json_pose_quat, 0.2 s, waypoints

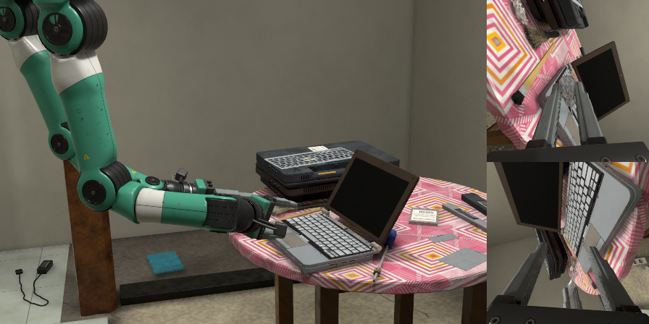R 389 -304 104, 85 37 -37, -42 7 -91, 60. L 411 -102 82, 96 -17 -24, 17 -34 92, 18. Base. Camera -352 -1394 621, 49 83 -28, 86 -51 -3
{"right": {"position": [0.389, -0.304, 0.104], "rotation": [0.504, -0.636, 0.528, -0.252], "gripper": 0.060}, "left": {"position": [0.411, -0.102, 0.082], "rotation": [0.406, 0.674, 0.404, 0.466], "gripper": 0.018}, "base": [0.000, 0.000, 0.000]}

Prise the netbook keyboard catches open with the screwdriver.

{"right": {"position": [0.389, -0.305, 0.104]}, "left": {"position": [0.410, -0.103, 0.076], "rotation": [0.419, 0.668, 0.423, 0.447], "gripper": 0.000}}
